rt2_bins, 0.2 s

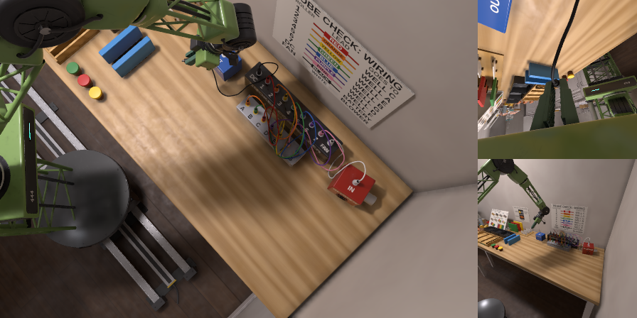R 711 260 196, -62 11 -78, -16 -99 -1, 11. Camera 826 -223 1188, -1 17 -99, 99 -14 -3

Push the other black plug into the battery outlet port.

0 177 129 149 122 82 162 255
